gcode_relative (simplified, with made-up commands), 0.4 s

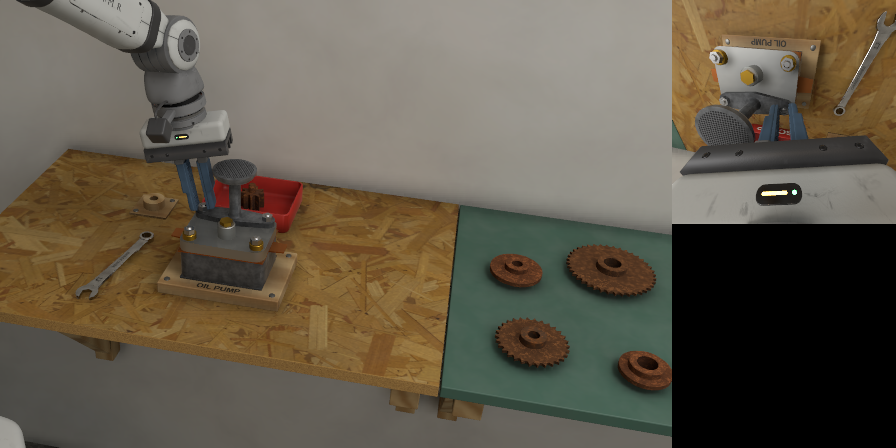R 504 -156 104, 3 -18 -98, -31 93 -18, 13. Camera -359 -632 685, 81 26 -53, 34 -94 6

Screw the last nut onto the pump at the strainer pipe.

G91 G1 X0.0 Y-0.1 Z0.0 A0.3 B0.2 C1.0 S27.7
